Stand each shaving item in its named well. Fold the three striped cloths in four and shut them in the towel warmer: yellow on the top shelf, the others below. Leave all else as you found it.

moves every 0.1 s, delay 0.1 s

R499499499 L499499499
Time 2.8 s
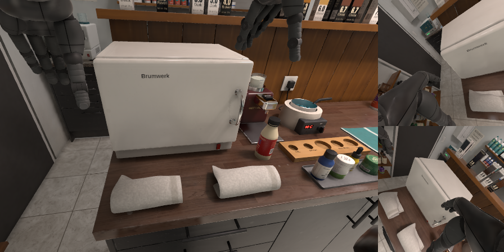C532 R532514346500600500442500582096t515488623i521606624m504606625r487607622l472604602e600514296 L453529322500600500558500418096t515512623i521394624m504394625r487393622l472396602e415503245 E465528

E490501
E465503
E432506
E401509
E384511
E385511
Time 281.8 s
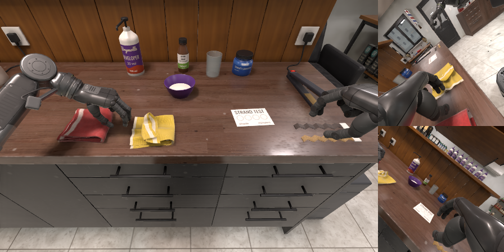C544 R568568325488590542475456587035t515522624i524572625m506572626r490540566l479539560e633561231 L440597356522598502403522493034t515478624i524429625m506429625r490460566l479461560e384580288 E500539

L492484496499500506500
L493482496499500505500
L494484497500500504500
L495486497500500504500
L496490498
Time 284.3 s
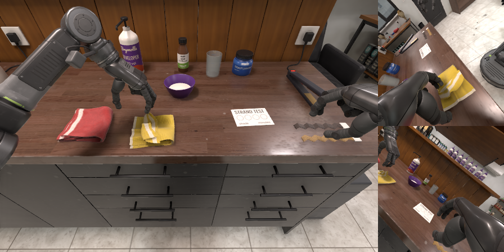C544 R568568325488590542476457587035t515522624i524572625m506572626r490540566l479539560e633561231 L456585360481598498402481494066t515494624i524413625m506413625r490460566l479461560e400564304 E500539

L530519508500500509500
L517524505500500505500
L506524502
L499520499
L498513499
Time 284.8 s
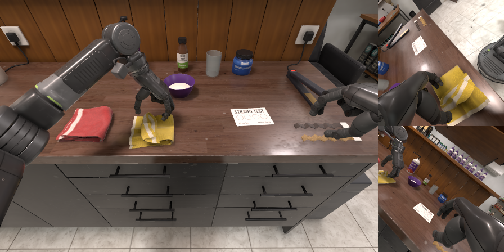C544 R568568325488590542476457587035t515522624i524572625m506572626r490540566l479539560e633561231 L466596363471596497405471494066t515494624i524413625m506412625r490460566l479461560e411565309 E500539

L499507499
hold
hold
hold
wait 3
L498498499
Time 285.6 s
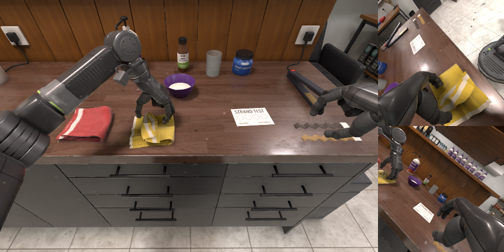C544 R568568325488590542476457587035t515522624i524572625m506572626r490540566l479539560e633561231 L466599363471596498405471494066t515494624i524413625m506412625r490460566l479461560e411567308 E500539

hold
hold
hold
L496499499
L494499498
L491499498
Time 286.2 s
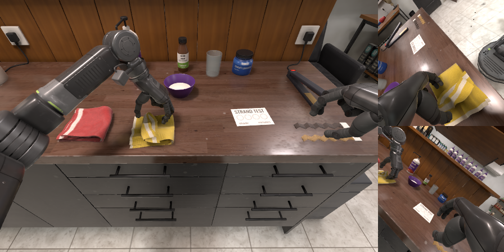C544 R568568325488590542476457587035t515522624i524572625m506572626r490540566l479539560e633561231 L465598363471596498405471494066t515494624i524413625m506412625r490460566l479461560e411567308 E500539

L489499498500500501500
L487500499
L487499498
L487498497
L487496495
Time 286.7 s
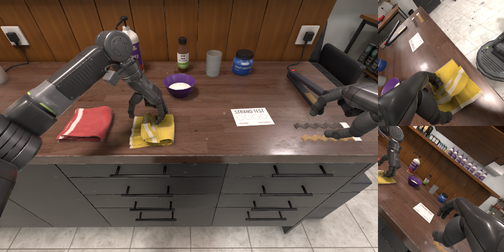C544 R568568325488590542475457587035t515522624i524572625m506572626r490540566l479539560e633561231 L460598362470595498405470494066t515494624i524413625m506412625r490460566l479461560e408567307 E500539

L488495493
L489494492
L489494492
L489494491
L489495491500500499500
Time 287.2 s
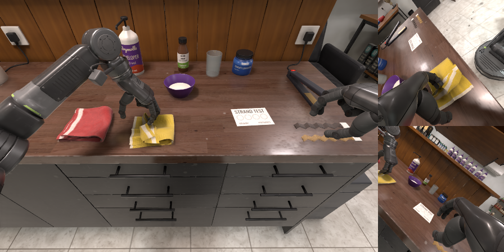C544 R568568325488590542476457587035t515522624i524572625m506572626r490540566l479539560e633561231 L454596359470595498405470494066t515494624i524413625m506412625r490460566l479461560e402567305 E500539

L489496491501500498500
L489496492501500498500
L489496492500500498500
L490496493500500498500
L492497493500500498500e490498494
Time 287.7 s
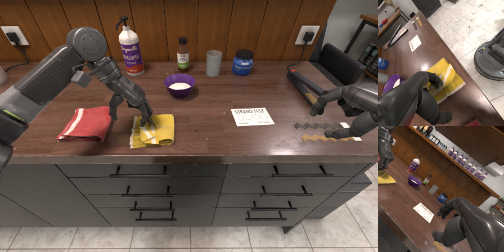C544 R568568325488590542475456587035t515522624i524572625m506572626r490540566l479539560e633561231 L449594355473596499404473493066t515494624i524413625m506412625r490460566l479461560e397568301 E500539

L493498495500500498500
L495499496
L497499498
hold
hold
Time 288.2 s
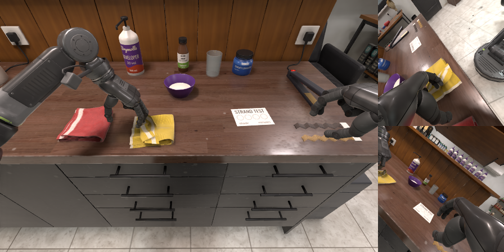C544 R568568325488590542476456587035t515522624i524572625m506572626r490540566l479539560e633561231 L447594354475597499403475494066t515494624i524413625m506412625r490460566l479461560e393568299 E500539

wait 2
R498498499 L498495498500498498500
R497498498 L497491496501495496500
R495497497500499500500 L496487495501491493500
R493497497 L496484494502489492500
R492496497500498500500 L495481493502488490500
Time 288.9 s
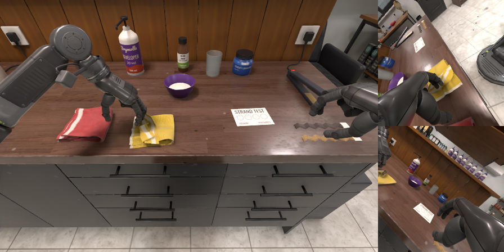C544 R567568324488590542475457587035t515522624i524572625m506572626r490540566l479539560e633560231 L447591353480598498403480487066t515494624i524413625m506412625r490460566l479461560e391568297 E500539

R492497497 L494480492503487490500
R493496496500498500500 L494480491503486489500
R493496496 L494480489503485489500
R493496497501498500500 L493482485504485490500
R492497497501498500500 L492484480505485491500
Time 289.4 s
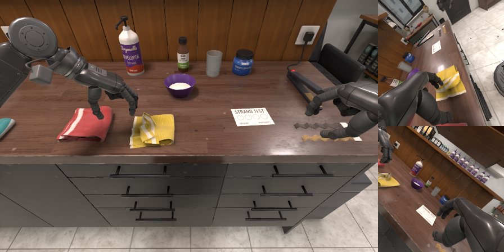C544 R564566323487590541473457586035t515522624i524572625m506572626r490540566l479539560e633559233 L445582349498600500407498464066t515494624i524413625m506412625r490460566l479461560e382569289 E500539

R492497497501498500500 L492486477506485492500
R493496496501498500500 L492487476507485492500
R493496496501498500500 L492487475507485493500
R493497497501498501500 L492488475507486493500
R493497497500497501500 L492488475507486493500
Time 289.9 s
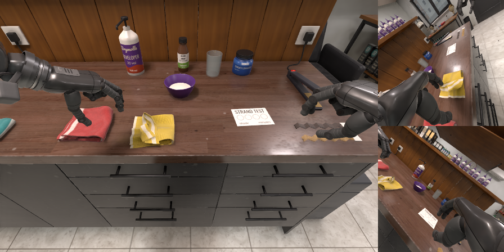C544 R560565322485589542470455584035t515522624i524572625m506572626r490540566l479539560e634558234 L442574339510599513421516441066t515494624i524413625m506412625r490460566l479461560e369568272 E500539

R494497497500497500500 L493488476507485492500
R494496498501497500500 L493487476507485492500
R494497498 L493488476507485492500
R495497498501498501500 L493488476507486493500
R496497498501497501500 L493488476507486493500
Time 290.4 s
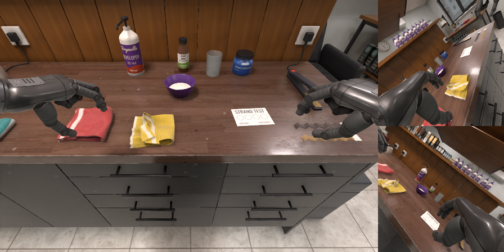C544 R557563320483589543466454582035t515522624i524572625m506572626r490540566l479539560e634557235 L438568327518594529442534426066t515494624i524413625m506412625r490460566l479461560e360561250 E500539

R497497499 L495490479506488494500
R497498500501498500500 L496492483504490495500
R497499501 L497495491502494496500
R498499501500499500500
hold
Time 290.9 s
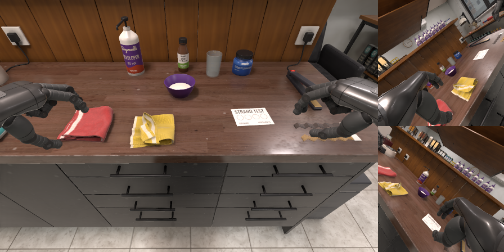C544 R555562320481588544464452580035t515522624i524572625m506572626r490540566l479539560e633557235 L436563318520589541460546420066t515494624i524413625m506412625r490460566l479461560e358550229 E500539

L500500502500500500500
hold
hold
hold
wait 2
L501500502
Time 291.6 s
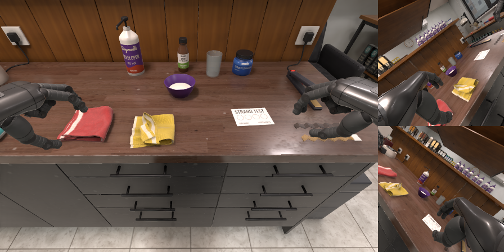C544 R555562320480588543463452580035t515522624i524572625m506572626r490540566l479539560e634557235 L436563318520589542461546420066t515494624i524413625m506412625r490460566l479461560e358549229 E500539

L501500503
hold
hold
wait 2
B500502500
B500506500
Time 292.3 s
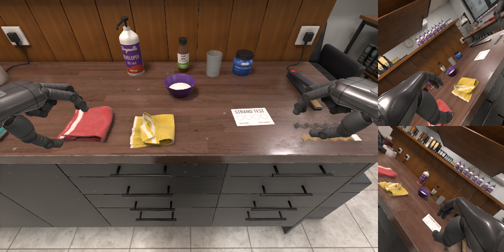C544 R555562320480588543463452580035t515522624i524572625m506572626r490540566l479539560e633557235 L436563318520589542461546420066t515494624i524413625m506412625r490460566l479461560e358550230 E500539

B500510500
B500513500
B500516500
B500520500
B500523500
